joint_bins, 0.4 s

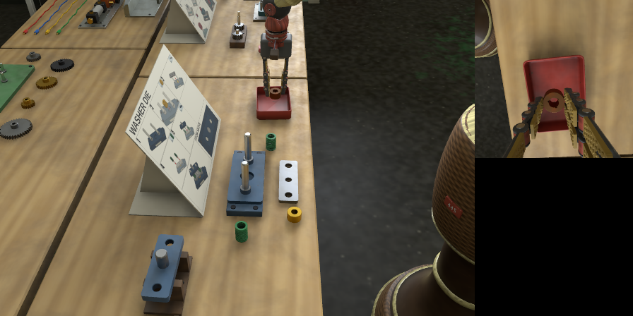R joints 53 46 13 74 -3 46 62, 456 -574 76, -2 -3 -100, 92 -39 0, 34. Torso joints 259. Camera 955 633 874, -22 -74 -64, -95 31 -3

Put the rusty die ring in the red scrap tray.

128 137 131 124 126 121 130 46 128
